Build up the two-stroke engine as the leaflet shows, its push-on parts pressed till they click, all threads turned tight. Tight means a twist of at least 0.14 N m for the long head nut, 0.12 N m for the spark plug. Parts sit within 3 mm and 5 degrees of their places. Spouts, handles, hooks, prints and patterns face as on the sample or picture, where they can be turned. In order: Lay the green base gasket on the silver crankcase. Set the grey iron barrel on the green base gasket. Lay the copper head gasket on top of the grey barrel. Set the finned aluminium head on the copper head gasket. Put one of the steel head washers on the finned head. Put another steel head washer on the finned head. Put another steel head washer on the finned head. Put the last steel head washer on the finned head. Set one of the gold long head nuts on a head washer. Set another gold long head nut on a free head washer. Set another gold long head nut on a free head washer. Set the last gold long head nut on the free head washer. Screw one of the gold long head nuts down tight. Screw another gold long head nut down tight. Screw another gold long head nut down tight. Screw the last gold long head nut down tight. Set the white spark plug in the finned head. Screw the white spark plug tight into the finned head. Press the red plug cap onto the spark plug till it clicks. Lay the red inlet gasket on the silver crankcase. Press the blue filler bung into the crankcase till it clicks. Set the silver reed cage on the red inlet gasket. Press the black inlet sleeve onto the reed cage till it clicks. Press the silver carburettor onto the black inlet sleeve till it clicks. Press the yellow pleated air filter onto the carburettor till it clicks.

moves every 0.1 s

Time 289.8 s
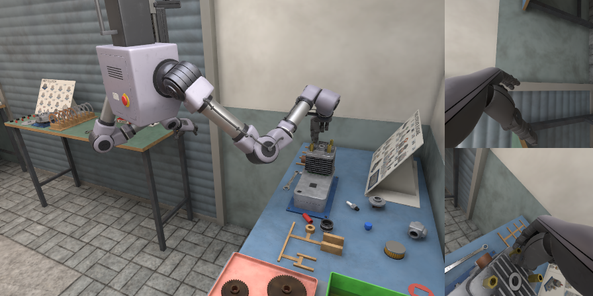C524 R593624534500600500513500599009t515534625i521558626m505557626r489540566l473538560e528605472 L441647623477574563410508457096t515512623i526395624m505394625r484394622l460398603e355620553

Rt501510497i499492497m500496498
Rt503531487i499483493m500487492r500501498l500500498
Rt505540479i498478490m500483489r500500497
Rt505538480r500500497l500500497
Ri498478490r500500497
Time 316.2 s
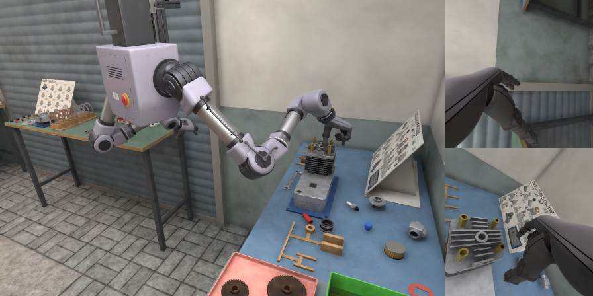C524 R605620503506600493594496533049t515503624i525591625m505543574r489540566l473537559e520606451 L442647623477574563410508457096t515512623i526395624m505394625r484394622l460398603e355620553

R512538472492509494500t500512500i499489500
R512543474492508494500t500512500i499489500
R512545473492509494500t500511500i499489500
R512545474493509494500t500508500i499489500
R511544476493508494500t500507500i499489500
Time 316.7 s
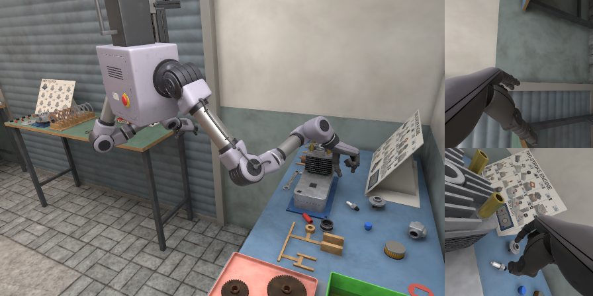C524 R611640488513597478598491519026t515519625i523575626m505543574r489540566l473537559e512613452 L442647623477574563410508457096t515512623i526395624m505394625r484394622l460398603e355620553

R509541481494506495500t500507500i500495500
R505539488497504496500t500502500i500496500
R502534495498502498500i500499500
R501530498t501508498i499489498m500500499r500500499l500500499
R501520500t500501500i500499500m500501500r500500501l500501500
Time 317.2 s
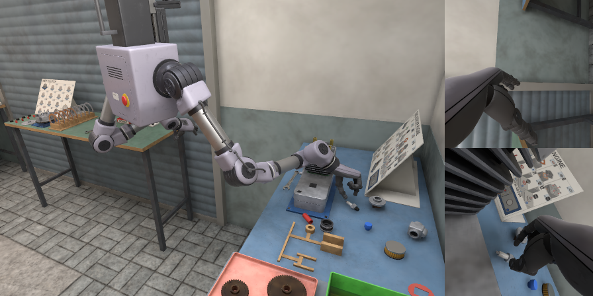C524 R614661481517594470598486512016t515524624i522567626m505543574r489540566l473537559e508617458 L441647623476574563410508457096t515512623i526395624m505394625r484394622l460398603e355620552

R500509500t500506499i499495499m500500499r500501500l500501500
Rt499498501i500505501m500500501r500500501l500500501
hold
hold
R500507501501499500500t500499500
